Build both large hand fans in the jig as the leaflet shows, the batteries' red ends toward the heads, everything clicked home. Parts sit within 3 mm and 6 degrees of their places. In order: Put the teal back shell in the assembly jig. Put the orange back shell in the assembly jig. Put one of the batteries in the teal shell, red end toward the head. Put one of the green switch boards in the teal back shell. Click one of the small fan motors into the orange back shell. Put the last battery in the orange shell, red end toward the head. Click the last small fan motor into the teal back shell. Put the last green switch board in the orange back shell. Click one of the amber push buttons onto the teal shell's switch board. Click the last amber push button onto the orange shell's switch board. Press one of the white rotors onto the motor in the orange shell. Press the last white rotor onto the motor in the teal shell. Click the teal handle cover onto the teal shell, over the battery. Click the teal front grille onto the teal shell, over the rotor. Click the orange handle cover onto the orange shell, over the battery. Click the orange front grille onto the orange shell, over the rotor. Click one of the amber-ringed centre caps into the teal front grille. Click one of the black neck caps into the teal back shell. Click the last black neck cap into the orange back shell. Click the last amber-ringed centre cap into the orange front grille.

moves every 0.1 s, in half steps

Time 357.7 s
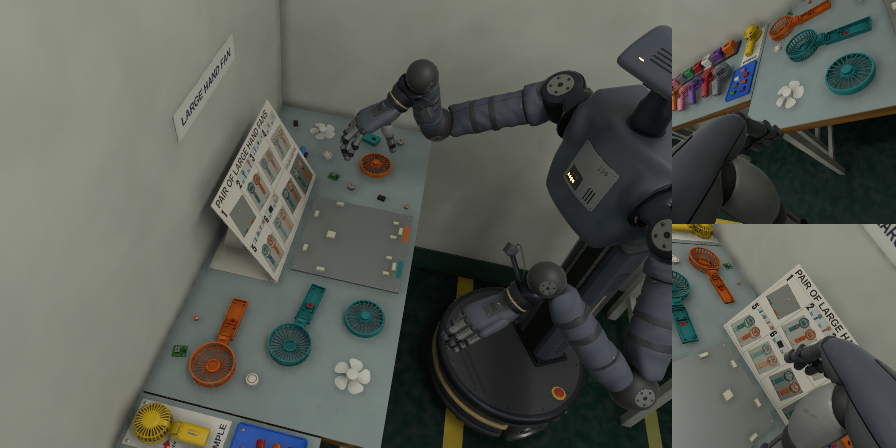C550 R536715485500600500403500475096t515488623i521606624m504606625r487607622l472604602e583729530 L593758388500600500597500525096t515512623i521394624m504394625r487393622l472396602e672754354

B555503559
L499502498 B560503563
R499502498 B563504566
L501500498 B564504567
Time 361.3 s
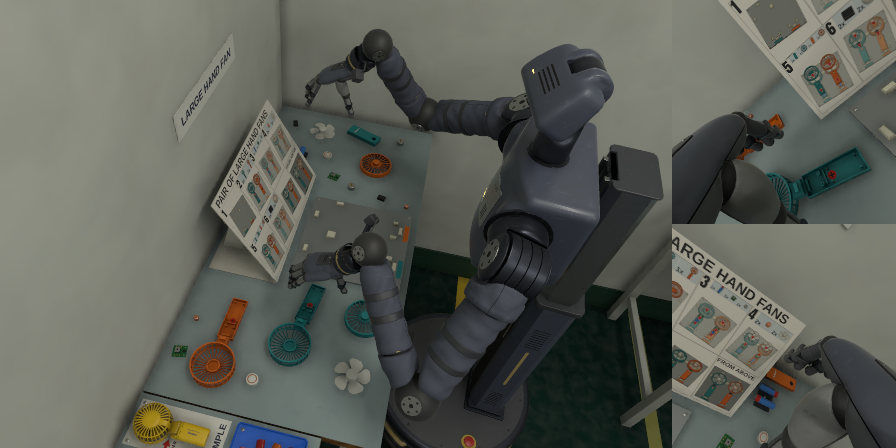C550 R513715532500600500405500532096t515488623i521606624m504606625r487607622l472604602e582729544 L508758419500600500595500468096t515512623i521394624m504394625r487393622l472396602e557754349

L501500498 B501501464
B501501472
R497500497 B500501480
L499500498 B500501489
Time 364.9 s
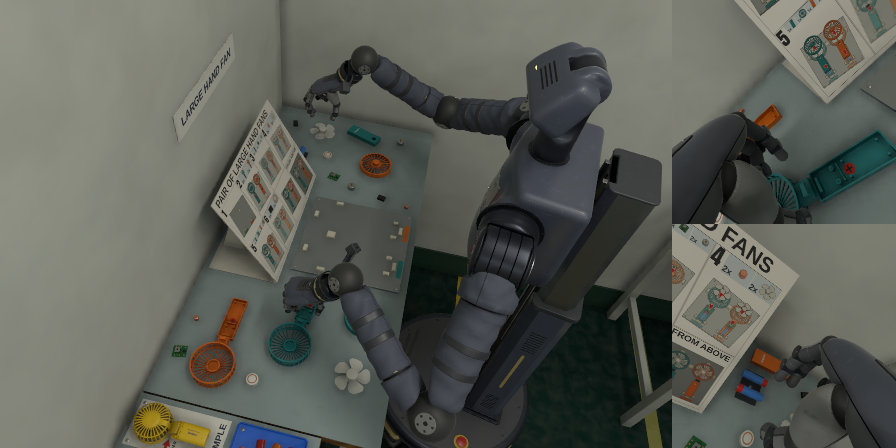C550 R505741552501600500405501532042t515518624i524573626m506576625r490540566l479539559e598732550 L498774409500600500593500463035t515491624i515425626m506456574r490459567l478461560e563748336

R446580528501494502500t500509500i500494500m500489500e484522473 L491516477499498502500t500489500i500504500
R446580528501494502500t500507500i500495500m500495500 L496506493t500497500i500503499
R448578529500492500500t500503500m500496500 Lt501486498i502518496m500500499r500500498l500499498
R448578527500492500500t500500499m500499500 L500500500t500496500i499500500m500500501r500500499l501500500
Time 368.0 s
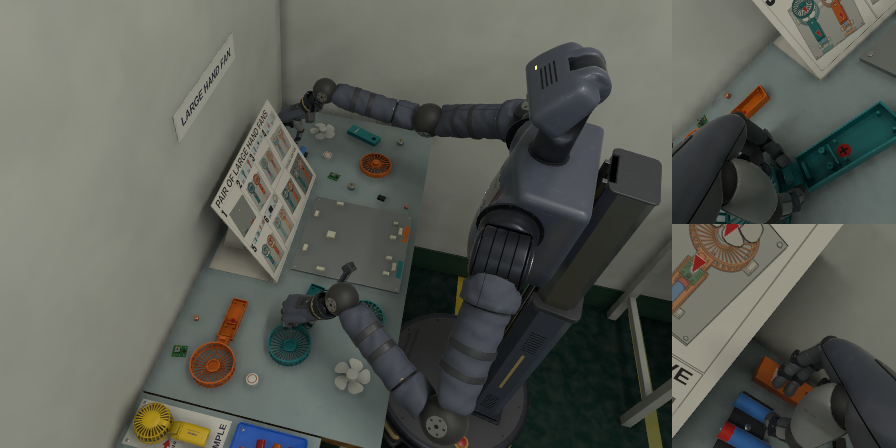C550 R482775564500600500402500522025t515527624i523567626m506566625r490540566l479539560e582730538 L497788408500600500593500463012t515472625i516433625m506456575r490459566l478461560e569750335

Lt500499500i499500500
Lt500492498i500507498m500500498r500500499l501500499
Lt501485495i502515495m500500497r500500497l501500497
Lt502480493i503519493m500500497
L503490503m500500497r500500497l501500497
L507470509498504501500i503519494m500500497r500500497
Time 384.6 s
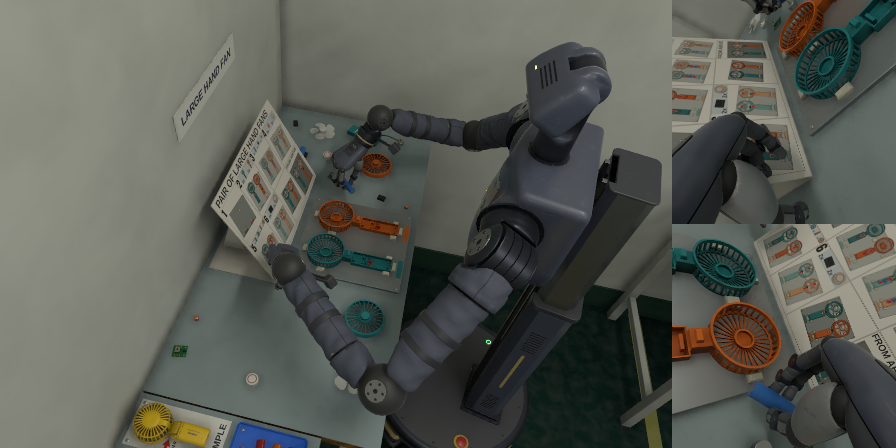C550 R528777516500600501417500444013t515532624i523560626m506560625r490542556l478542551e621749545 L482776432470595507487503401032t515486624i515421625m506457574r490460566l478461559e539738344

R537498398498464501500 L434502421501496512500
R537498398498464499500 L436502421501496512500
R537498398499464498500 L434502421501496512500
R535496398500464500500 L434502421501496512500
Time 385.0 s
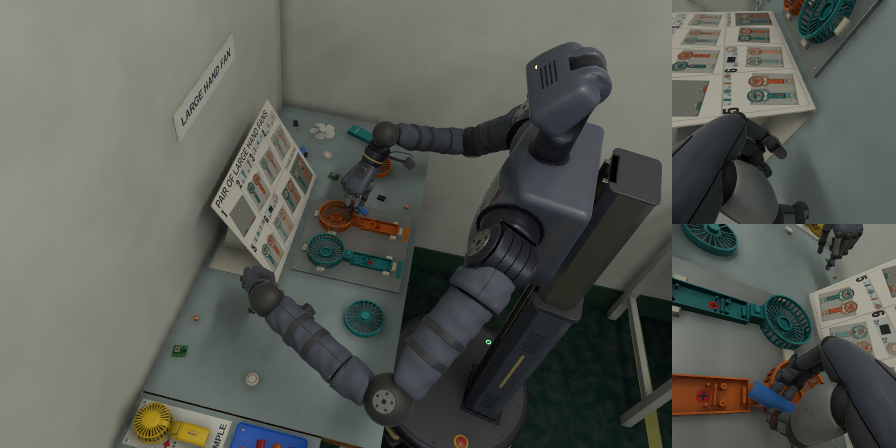C550 R536777493500600500436500423013t515532624i523560626m506560625r490542556l478542551e619752541 L467777415461592507490504401032t515486624i515421625m506457574r490460566l478461559e541733338

R535496398498464501500 L434504421501496510500
R537498398498464501500 L433504426501496512500
R537500398500466500500 L430504429501496512500
R537506402500466500500 L423506435501496512500
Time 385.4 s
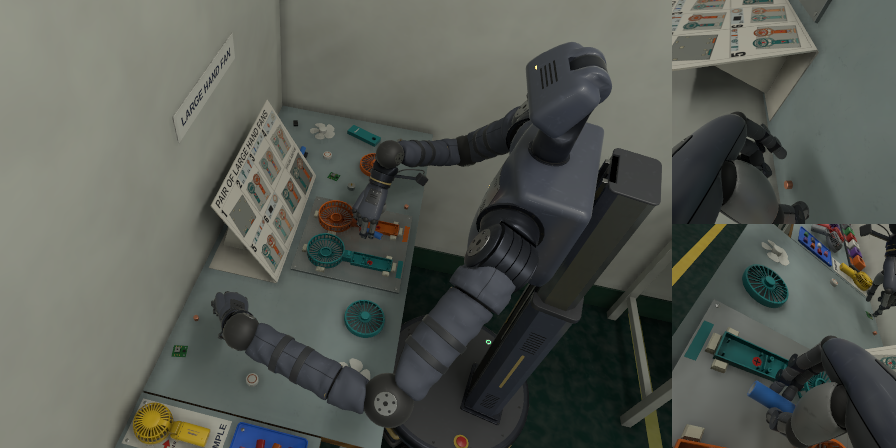C550 R544777470499600500459500409013t515532624i523560626m506560625r490542556l478542551e613755534 L451778398453588507493505400032t515486624i515421625m506457574r490460566l478461559e540732338

R533514412499468498500 L417506443499496513500
R524524437499476498500 L410508455499496513500
R513530465498484501500 L409510472499496513500
R504520486498492501500 L423510491498496509500
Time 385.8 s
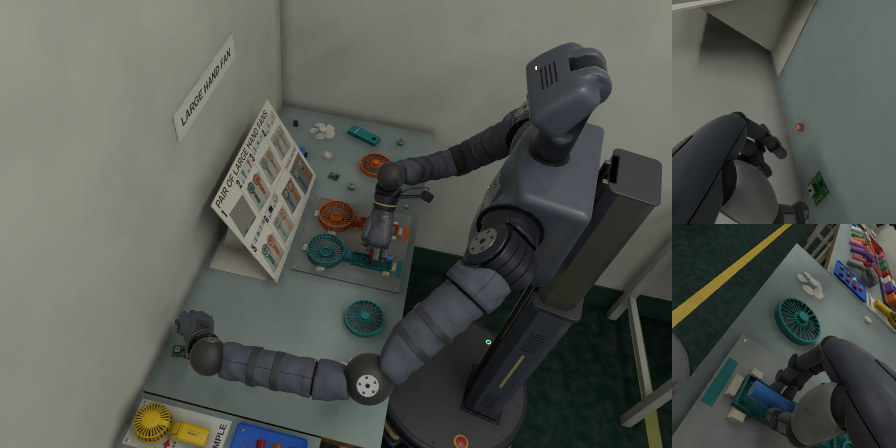C550 R549781456500600500478500403013t515532624i523560626m506560625r490542556l478542551e609758528 L431779388445584507495505400032t515486624i515421625m506457574r490460566l478461559e530732350

L442508502500496506500
R500500500 L468504503499498504500
hold
hold
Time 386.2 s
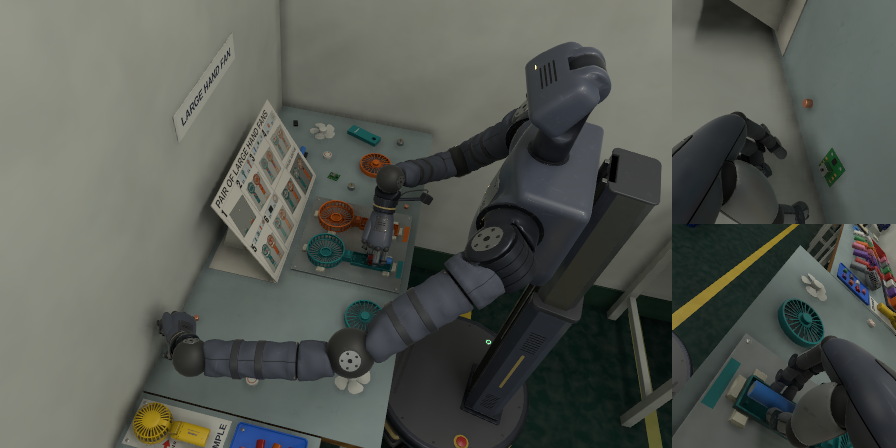C550 R549782455500600500478500402013t515532624i523560626m506560625r490542556l478542551e609758527 L423781388443582506496505400032t515486624i515421625m506457574r490460566l478461559e523729358

hold
hold
hold
Lt500503501i500496501
Lt500511501i500487501
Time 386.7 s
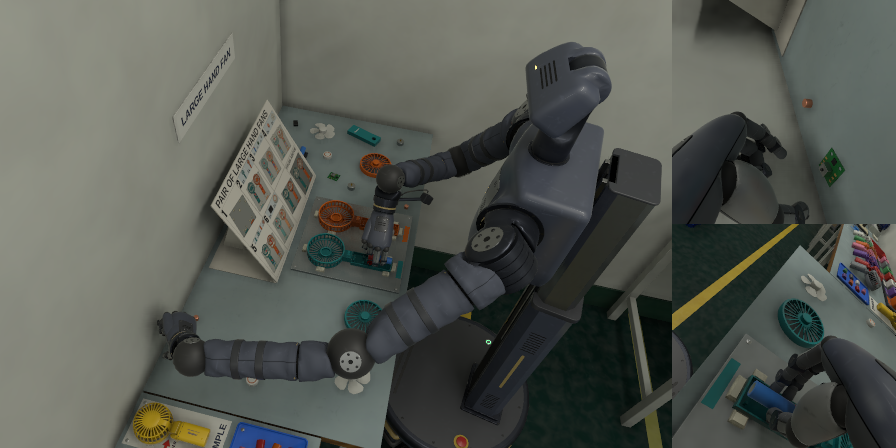C550 R549782455500600500478500402013t515532624i523560626m506560625r490542556l478542551e609758527 L423780388443582506496505400032t515486624i515420626m506457574r490460566l478461559e523729358

Lt500519500i500480499
Lt500521498i500480497
Lt500515498
hold
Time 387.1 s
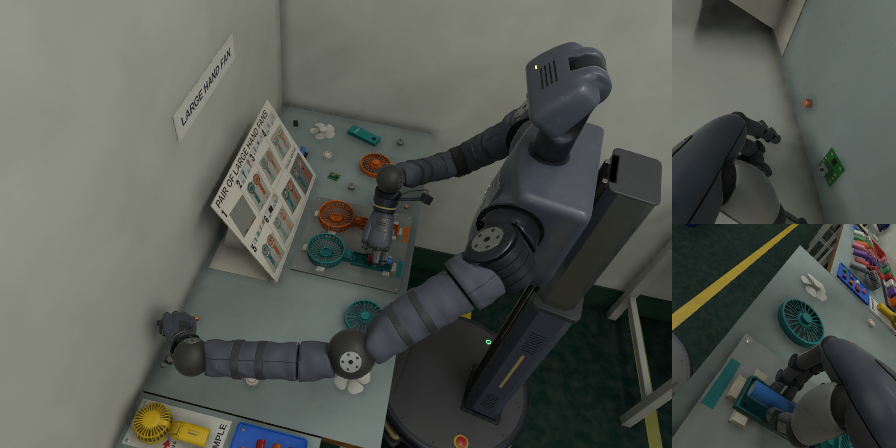C550 R549782455500600500478500402013t515532624i523560626m506560625r490542556l478542551e609758527 L423780388443582506496505400068t515510624i515396624m506457574r490460566l478461559e524729358

hold
Lt500501500
hold
R500502500 Lt500492501i500511502
R498504499500498500500 Lt500487502
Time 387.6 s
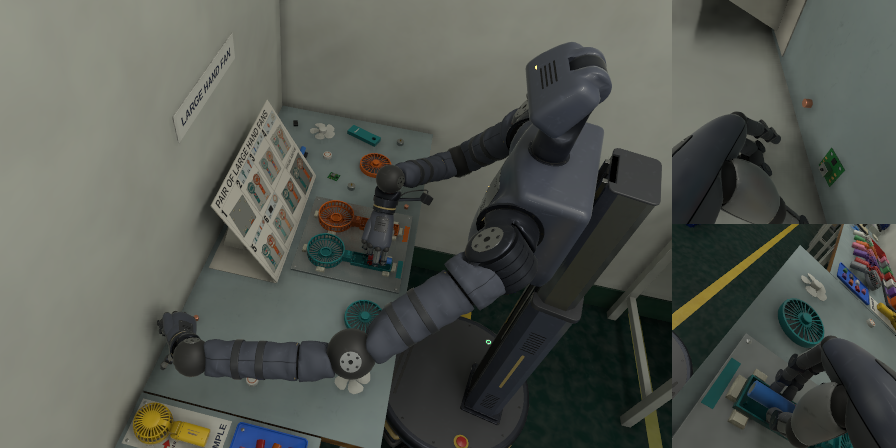C550 R549783455500600500478500402013t515532624i523560626m506560625r490542556l478542551e609758527 L423780388443582506496505400064t515509624i515401625m506457574r490460566l478461559e524729358

R498508499 Lt500486501i500509501
R498510499 Li500505500
R500510500 Li500504499
R500506500 Li500503499
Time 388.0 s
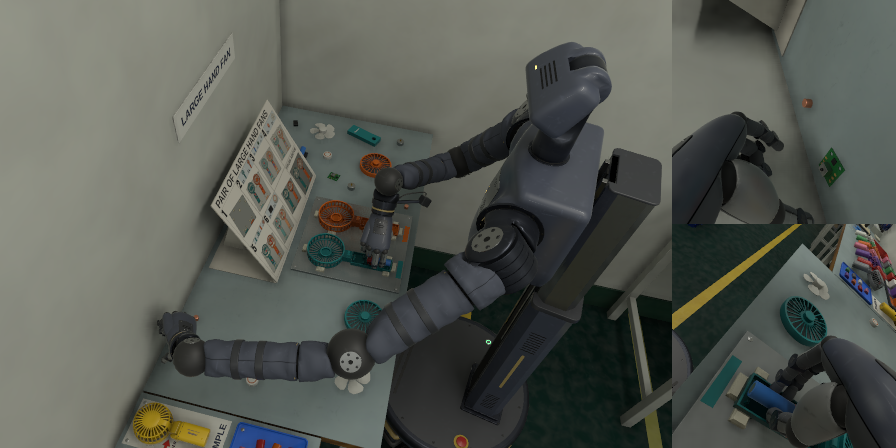C550 R549785455500600500479500402013t515532624i523560626m506560625r490542556l478542551e609758527 L423780388443582506496505400047t515496625i515410625m506457574r490460566l478461559e524729358

R501506502 Lt500504498i500501500
R500506500 Lt500501500i500506500m500500499r500500499
R500506500 Lt500500499i500501500m500499500r501500500
Lt500498499r501500500
Lm500500501r500500501
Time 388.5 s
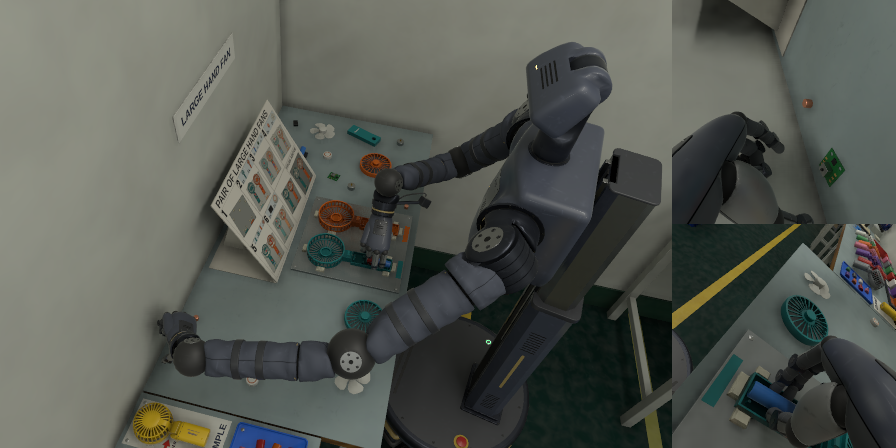C550 R549785455500600500479500402012t515532624i523559626m506560625r490542556l478542551e610758527 L423780388443582506496505400047t515497624i515413625m506456574r490460566l479461559e523729358

Li500498500r499500500
Li500499500
Lt500497496i500504492
R501500502 Lt500495493
R501494502 Lt500496493i500504492
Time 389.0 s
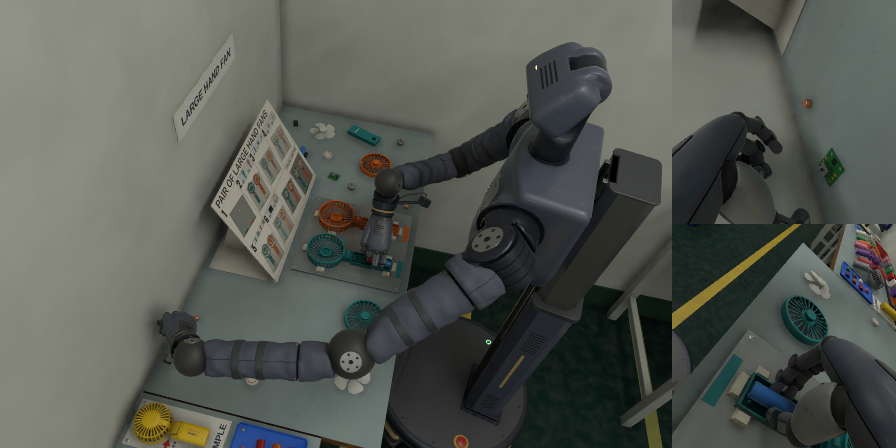C550 R549785455500600500479500402012t515532624i523560626m506560625r490542556l478542551e610758527 L423780388443582506496505400041t515492618i515416617m506457575r490460566l479461559e523729358

R500486500t501517494i499491497r500501500 Lt500495491i500503493
R500484500 Lt500496499i500504499m500500499
R500488500 Lt499498497i500501498
R500492500 Lt500499498
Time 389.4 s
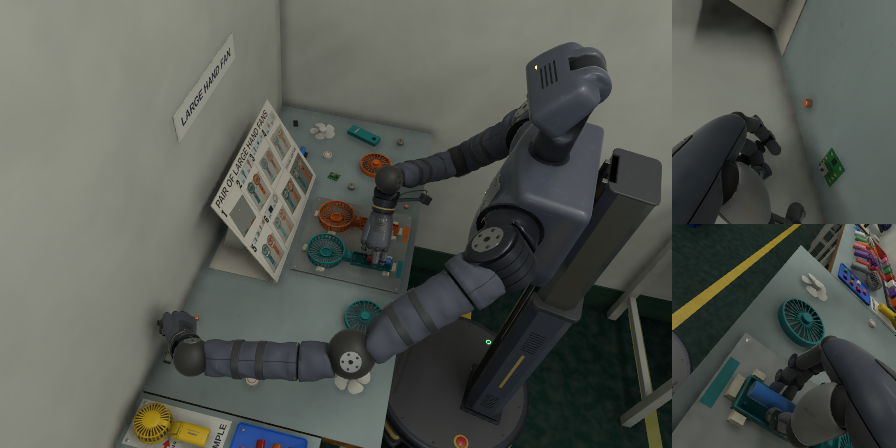C550 R549783455500600500479500402012t515532624i524559626m506560625r490543556l478542551e609758527 L423780388443582506496505400035t515488613i515419613m506457574r490460566l479461559e523729358

Lt500500497
hold
hold
R502504501 Lt501493495i501508495
R502508501500502500500 Lt500497500i500501500
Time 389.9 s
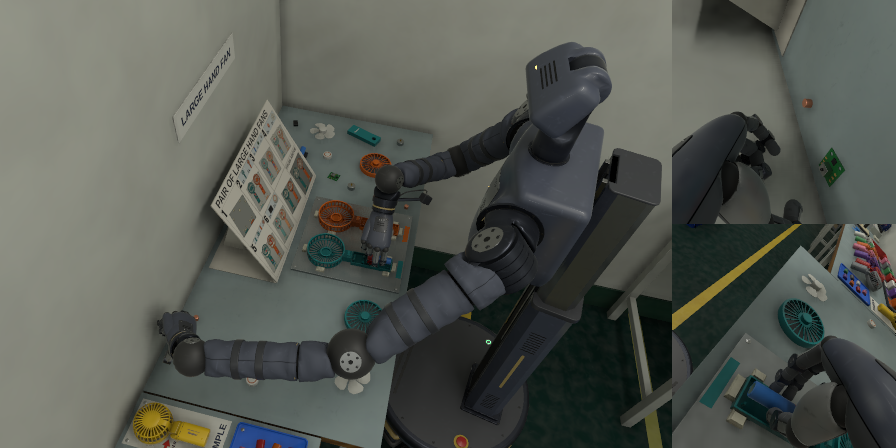C550 R549783455500600500479500402012t515532624i524559626m506560625r490543556l478542551e609758527 L423780388443582506496505400032t515486610i515421611m506457574r490460566l479461559e524729358

R502510501 Lt500496500i501503500m500500499r500500499l500499499
R500508500 Lt501497498i501502498m500500501r501500500l500500501
R500508500 Lt501493496i501507496m500500501
R500506500 Lt500501500i499500500m499500500l501500500
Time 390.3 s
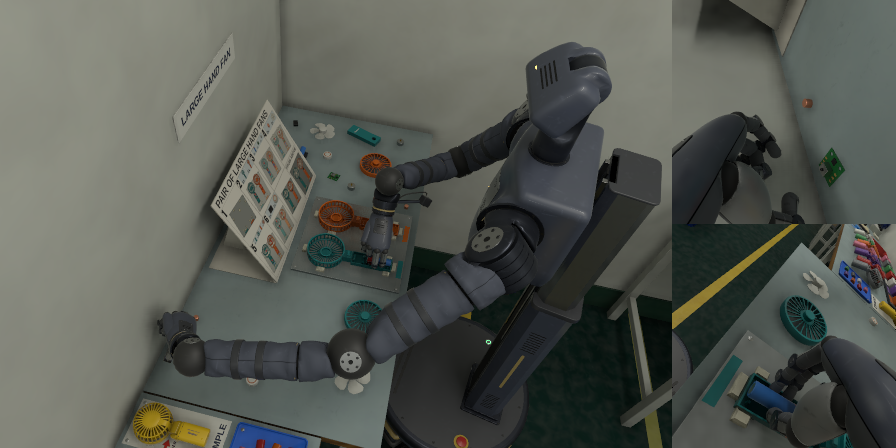C550 R549785455500600500478500402012t515532624i524559626m506560625r490543556l478542551e610758527 L423780388443582506496505400022t516479607i516427608m506457574r491460566l478461560e524729358

R500506500 Lt500502499i500503499m499500500l501500500
R500506500 Lt500500499r499500500
Lt500496497i501506497m501500499r499500499l500500499
R501504502 Lt500497499i500501500m501500500r499500500l500499500
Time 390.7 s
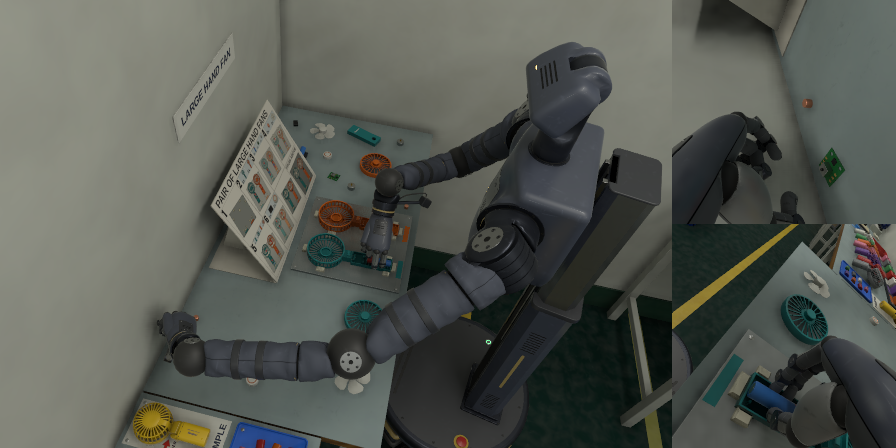C550 R549785455500600500478500402012t515533624i524559626m506560625r490543556l478542551e610758527 L423780388443582506496505400020t516479606i517430607m506457574r490460565l479461559e524729358

Li500502500l500499500
Lt501495499i501505499m500500498r500500498l500500498
Rt501512496i499493498m500495498 Lt501497500i500504500m500500501r501500500l500501500
R500502500t500504499i500498499m500498499 Lt501496501i500504501m500500501r500500501
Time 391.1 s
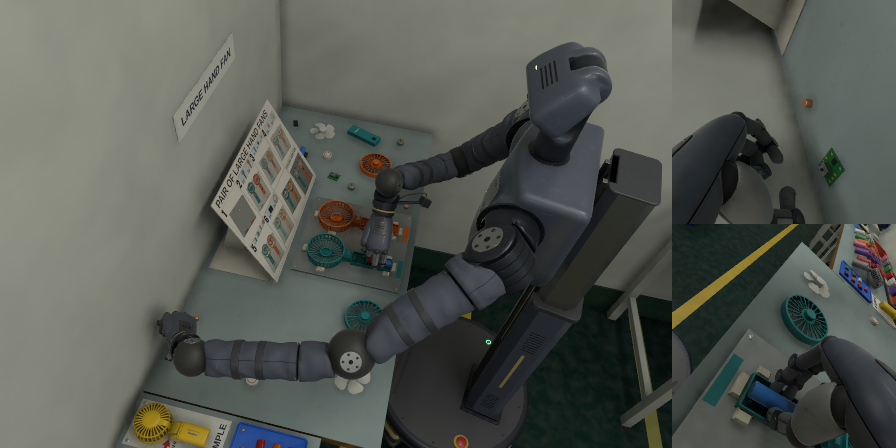C550 R549785455500600500478500402012t515532624i524559626m506560625r490543556l478542551e610758527 L423780388443582506496505400015t517475606i517434607m506457574r490460565l478461559e524729358

R500500500t500499500i500501500m500501500 Lt501497501
R502498499t500498500i500503500m500502500
R501494502t500497500i500504500m500503500 Lt500499500
R501484504t500496500i500505500m500504500 Lt500499499i501503499m500500499r500500499
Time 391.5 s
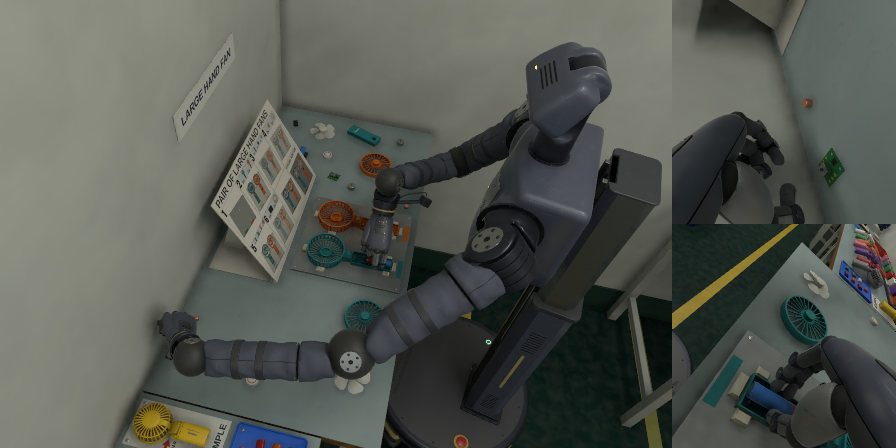C550 R549785455500600500478500402017t515531624i524562625m506563625r490543556l478542551e610758527 L423780388443582506496505400011t518472607i517435608m506457574r490460566l478461559e523729358

R502476508t500495500i500506500m500504500r500498504l501499504 Lt500499500i500500499m499500500r501500500
R503482518t500498500i500504500r500499504l500499503 Lt500499500i500499500
R506492527r500498507l501498505 Lm500500501
R504504522l500499503 Lr499500500
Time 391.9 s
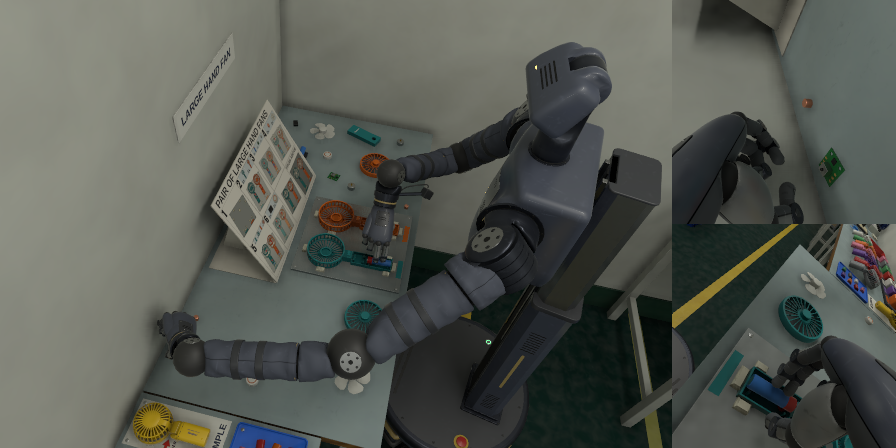C550 R550781460500600500478500402025t515527624i524567625m506567625r490541562l478540555e610757530 L423780388443582506496505400010t517471606i518435608m506457574r491460566l479461559e523729358

R503514510i500499500r500499505l500500503 L500502500
R501518504r500500502l500500503 L500518500
R501524502r500500502l501500502 L502534501
R501528502 L501544502
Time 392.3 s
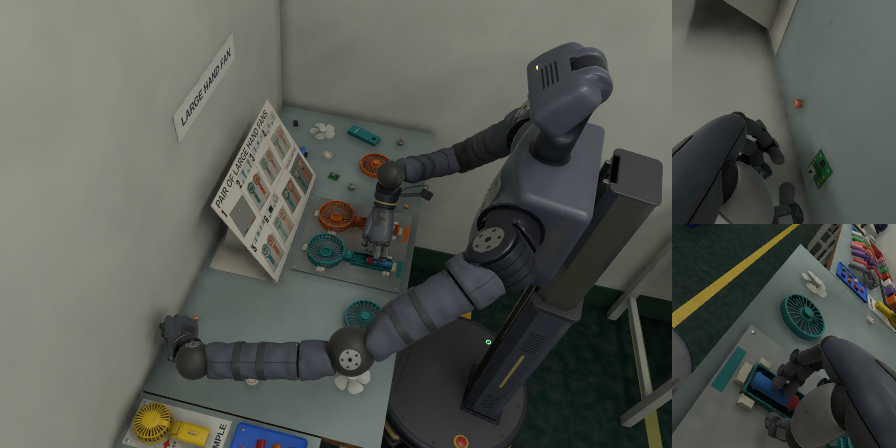C550 R550783460499600499478498402023t515527624i524565625m506565624r490540566l479540558e612757531 L423785388443582506496505400010t517471606i518435608m506457575r490460566l478461559e523730360

R501528504m500502501l501500501 L498546501
Ri500502501m500503501 L498538501
Ri500503502m501504502l500499501 L498528501
R502518508i500504502m501505502 L498514501
